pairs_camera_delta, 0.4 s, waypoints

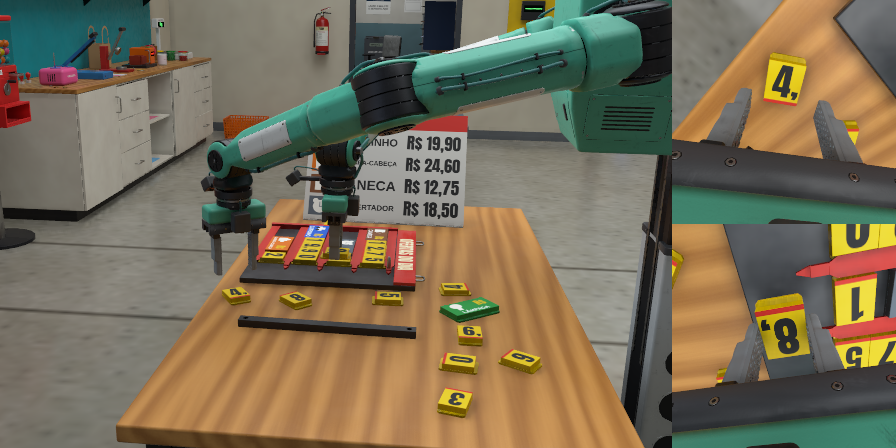R -1 52 1516, -2 96 29, 10 -28 95, 39. L -191 79 1420, -1 96 29, 88 -12 46, 58. Base. Camera 1403, 1 -96 -28

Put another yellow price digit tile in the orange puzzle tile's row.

R: position x=-1 y=+9 z=+4 grip=-10 | L: position x=+0 y=+14 z=+4 | base forward=+0 left=+0 turn_left=+0.0
